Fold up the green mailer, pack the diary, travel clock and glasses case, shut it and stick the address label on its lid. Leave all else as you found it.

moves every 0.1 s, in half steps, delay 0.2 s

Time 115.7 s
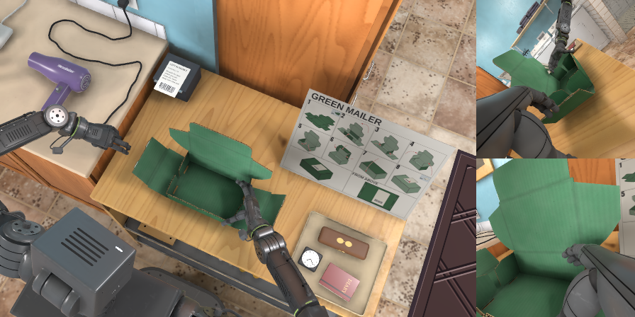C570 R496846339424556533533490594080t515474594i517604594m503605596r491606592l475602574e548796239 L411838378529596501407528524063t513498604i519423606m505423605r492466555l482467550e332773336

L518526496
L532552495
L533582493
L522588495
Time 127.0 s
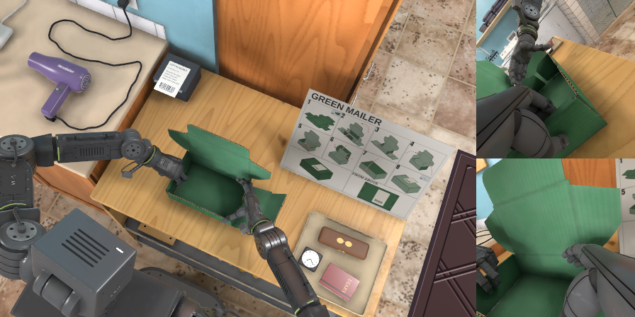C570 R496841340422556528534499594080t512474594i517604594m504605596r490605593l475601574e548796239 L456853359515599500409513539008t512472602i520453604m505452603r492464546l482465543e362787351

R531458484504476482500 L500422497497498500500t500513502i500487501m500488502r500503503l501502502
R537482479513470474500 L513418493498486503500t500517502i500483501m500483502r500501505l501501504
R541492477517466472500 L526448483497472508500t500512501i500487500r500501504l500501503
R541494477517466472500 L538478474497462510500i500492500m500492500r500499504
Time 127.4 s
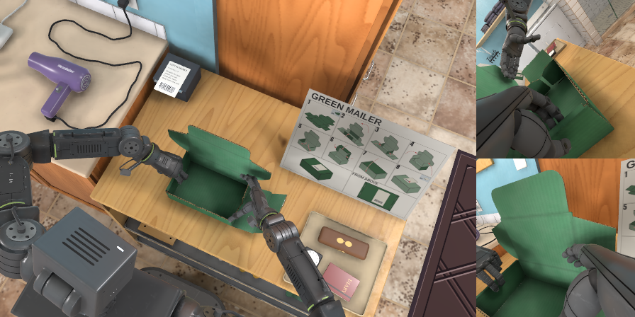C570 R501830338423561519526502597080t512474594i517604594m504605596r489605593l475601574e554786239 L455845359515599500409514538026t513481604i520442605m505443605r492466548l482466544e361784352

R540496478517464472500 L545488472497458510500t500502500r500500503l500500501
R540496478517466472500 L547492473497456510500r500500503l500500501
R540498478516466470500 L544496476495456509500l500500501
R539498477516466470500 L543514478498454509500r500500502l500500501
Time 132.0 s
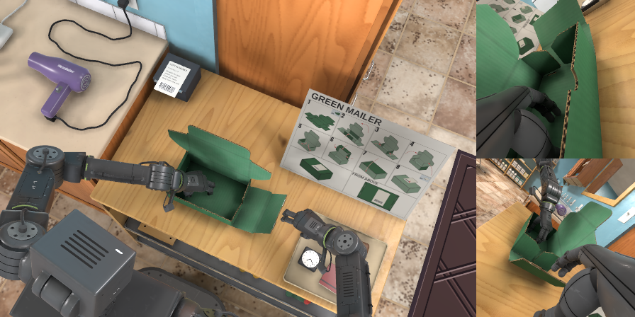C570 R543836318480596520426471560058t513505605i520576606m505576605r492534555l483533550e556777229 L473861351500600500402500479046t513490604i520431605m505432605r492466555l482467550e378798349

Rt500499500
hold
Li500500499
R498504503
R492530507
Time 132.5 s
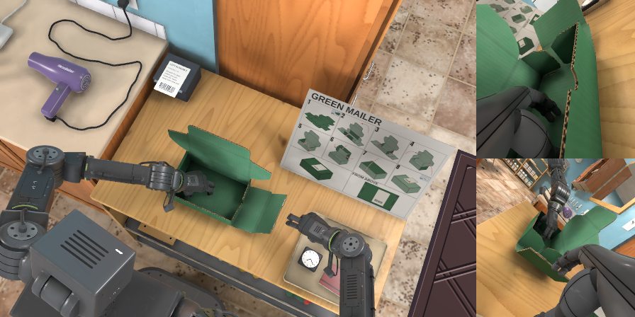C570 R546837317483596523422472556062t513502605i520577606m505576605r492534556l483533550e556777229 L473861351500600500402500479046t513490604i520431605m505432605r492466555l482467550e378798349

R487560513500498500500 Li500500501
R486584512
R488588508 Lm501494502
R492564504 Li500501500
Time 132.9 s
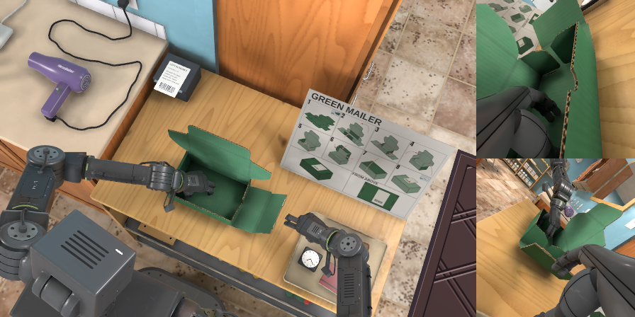C570 R544843318482596523422472556062t513502605i520577606m505576605r492534556l483533550e555780230 L473861351500600500402500479046t512490604i520431605m505431605r492466555l482467550e378797349

R492532504
R476494511 Lt502499500
R453470521e508484499 Lm500494502
R438450527
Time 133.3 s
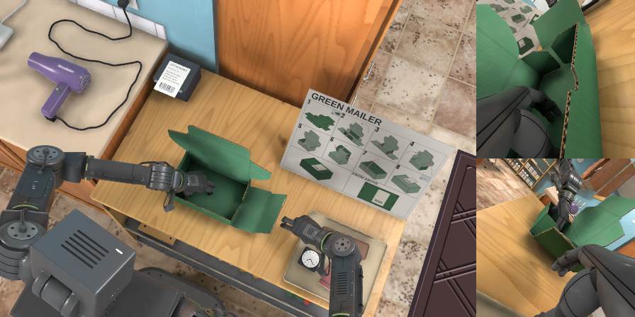C570 R543853319482596523422472555062t513502605i520577606m505576605r492534556l483533550e552788234 L473861351500600500402500479047t512490604i520431605m505431605r492466555l482467550e378797349

R432442531
R430440531 Lt502499501i500501501
R428442533
R426450533505500507500
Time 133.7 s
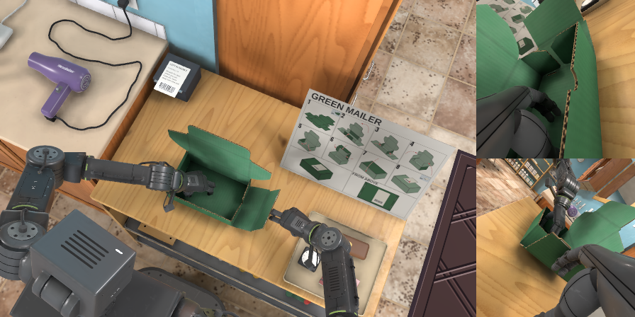C570 R533845323483596523421473556062t513502605i520577606m505576605r492534556l483533550e553785234 L473861351500600501402500479047t513490604i520431605m505431605r492466555l482467550e378798349

R423460536510500513500
R419474538509498515500m500501500
R416486538507498511500
R413502539e487528538
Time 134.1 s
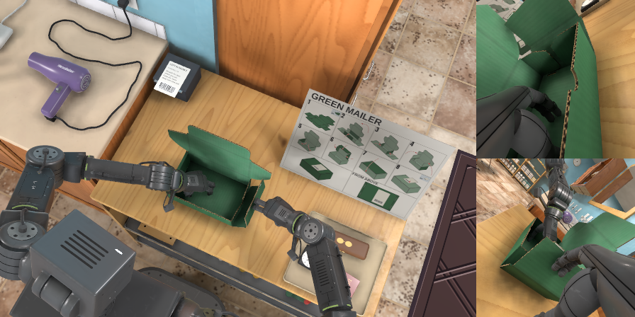C570 R521837329480594526423468555061t513502605i520576606m505576605r492534556l483533550e554785236 L473861351500600500402500479046t513490605i520431606m505431605r492466555l482467550e378798349

R415516537i500502499e485530542 Li499501500
R428538533e481536541
R445554525
R468548515 Lt502499500i500501499
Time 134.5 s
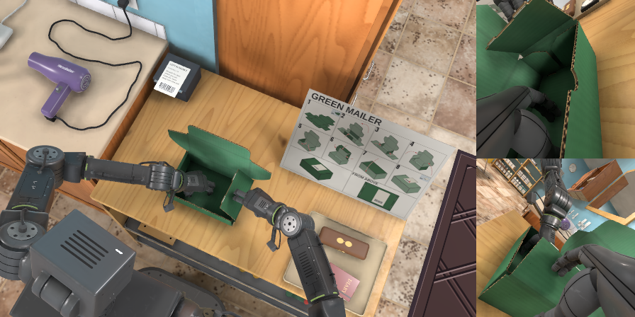C570 R507838335476593527423465553062t513502605i520576605m505577605r492534556l483533550e552790242 L473861351500600500402500479046t512490605i520431606m505431605r492466555l482467550e378797349

Ri500502500
hold
Ri500500501 Li500499500
Ri500499500
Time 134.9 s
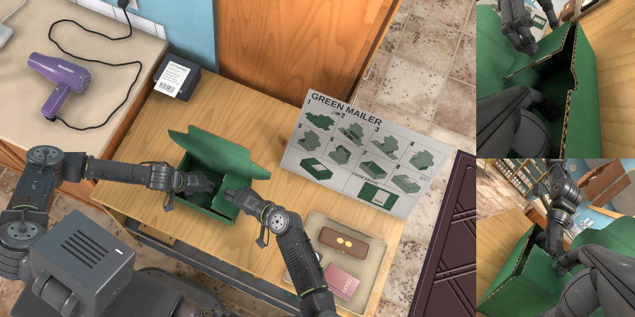C570 R501845338476593528423464553062t513502605i520577605m505576605r492534556l483533550e548795246 L473861351500600501402500479046t513490604i520432605m505431605r492466555l482467550e378798349

Ri500499500
R498502503500496503500t500505500i500494500m500494500
R495504506503488510500t500511500i500489500m500489500
R492504507506484515500t500511500i500487500m500488500
R492506507508488516500t500511500i500488500m500488500
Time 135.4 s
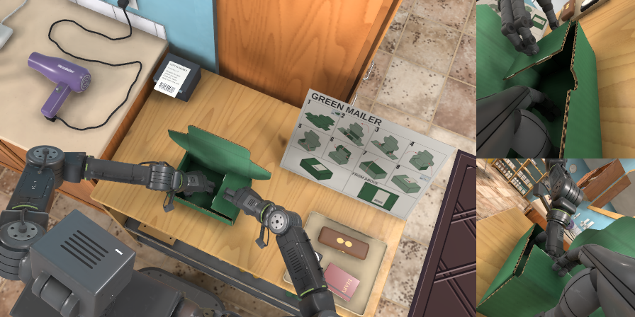C570 R501845338475593528423463552057t513504605i520575605m505574605r492534556l483533550e548795246 L472861351500600501402500479046t513490604i520431605m505431605r492466555l482467550e378798349

R495506503509494515500t500503500i500499500m500498500
R500508500508498512500t500505500i500499500m500500499r500500499l500500499
R502510497505500509500t500506499r500500498l500500498
R504510498503500505500i500499500
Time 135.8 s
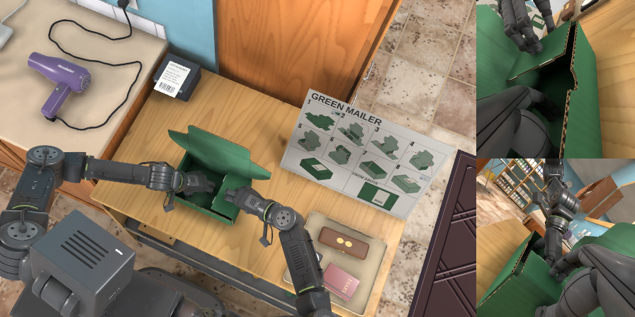C570 R500845339465589530423454545041t513511605i520565605m505565605r492534556l483533550e545799248 L473861351500600501402500479046t513490604i520431605m505431605r492466555l482467550e378798349

R504512498 Lm501495502
R504514498498500499500t501502500m500498500
R504518498498500496500t501505500i500494499m500494500r500500499
R504520498497500495500t501504500l500501499
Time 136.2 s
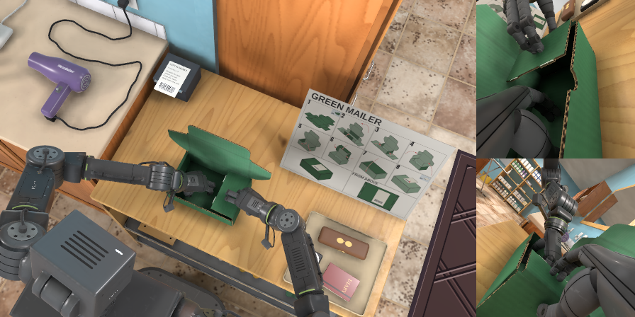C570 R501846338462587532425451544040t512515604i520567606m505567604r492534554l482533548e544801246 L473861351500600501402500479046t513490604i520431605m505431605r492466555l482467550e378798349

R504520498495500493500t501505500
R501522498493500492500t501505500i500495500m500495499
R500522500493500489500m500495499 Lm500495502
R497524500492502488500t500504499i499496500m500495499
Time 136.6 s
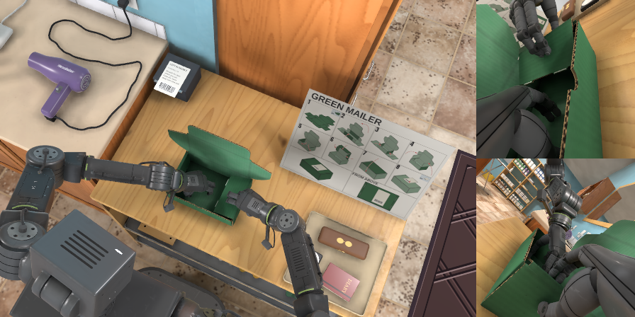C570 R501849338465589530424454545033t513517604i520563605m505563605r492534553l482534548e544801247 L473861351500600501402500479046t513490604i520431605m506431605r492466555l482467550e378798349

R496522502490502484500t500505499i499496499m500495499
R493520502486502479500m500496500
R492524504483502474500i500498500r500500501
R492526504480502471500t500504499e513478536
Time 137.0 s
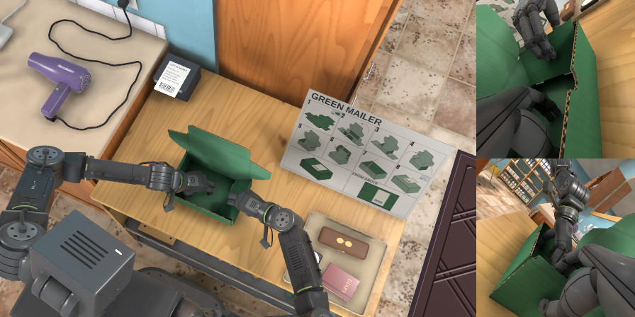C570 R502851338472592526421462548026t513520604i519559605m505559604r492534551l482534547e545800248 L472861351500600501402500479046t513490604i520431605m505431605r492466555l482467550e378798349

R492528504481502472500t500505499i500498500r500500502 Lt502500501m500496503
R493528502483500479500t500506499i500497500m500498500l500500499
R493526502489500489500t500507499m500497500r500500502l500500498
Rt500505500i500499500m500499500r500500502
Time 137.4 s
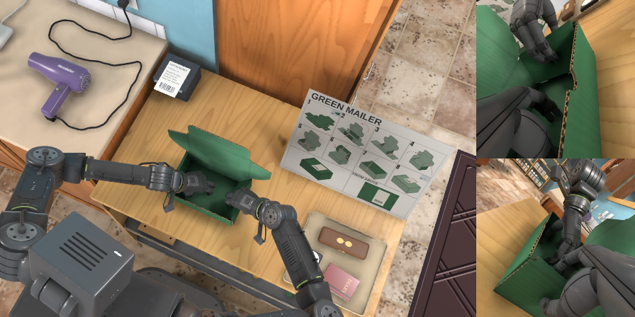C570 R501852338488598518417480552022t513522603i519557605m505557604r492535547l482534547e547796253 L472861351500600501402500479046t512490605i520431605m505431606r492466555l482467550e378798349

R497522500t500503500i500501500l500501498 Lm501496502
Rt500502500i500502500m500502500 Lt503501500
R498520499496500502500t501502500m500502501r500499504l501500500 Lm501496501
Rt500501500i500502501r500499505l501499502
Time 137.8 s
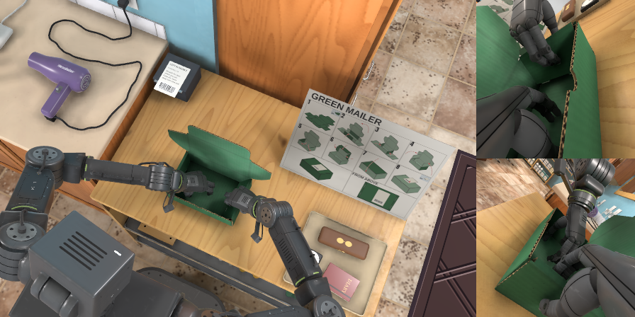C570 R501853339492598516416485552023t512520604i519555605m505556604r492536546l482534545e548795255 L472861351501600501402501479046t512490605i520431605m505431606r492466555l482467550e378798349

Rr500498506
Rt500501500l500499502
R500516500t501505499i500498499m500498499r500498507l500500502
R502506497496498502500t502518495i500492497m500492497r500499505l500500501
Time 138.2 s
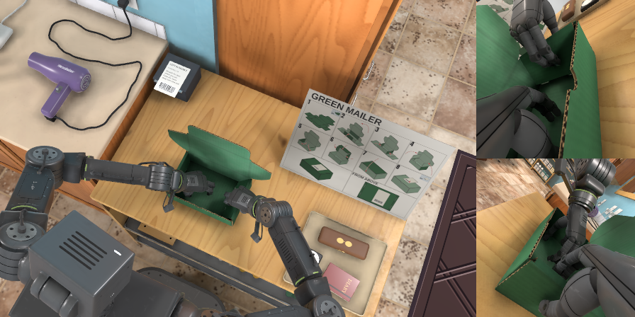C570 R501853339492599515416485552026t512519604i519558606m505558605r492535546l482533546e548795255 L472861351500600501402500479046t513489605i520431605m505431605r492466555l482467550e378798349

R504496495496496502500t503522493i499490497m500490496r500500504l500501499 Lt502502499
R505490497496494502500t503523493i499492498m500491497r500500502 L496522499m500497501
R501488498t503523493i499494499 Lt502501500
R501488498499494502500t503523492i500495499m499495499l501500499 Lm500496502
